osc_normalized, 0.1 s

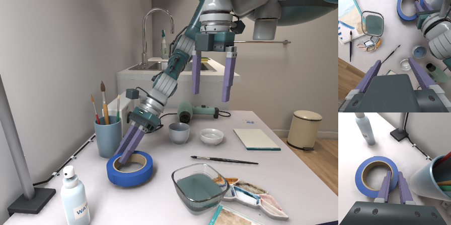R 424 -176 772, 66 0 -75, 0 -100 0, 19. L 237 -47 943, 0 0 -100, 0 -100 0, 80. Camera 612 234 1057, -61 -71 -34, -76 65 1

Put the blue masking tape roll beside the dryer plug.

[-0.088, -0.025, 0.053, 0.001, 0.001, 0.043, 1.00, 0.000, 0.000, 0.000, 0.000, 0.000, 0.000, -1.00]
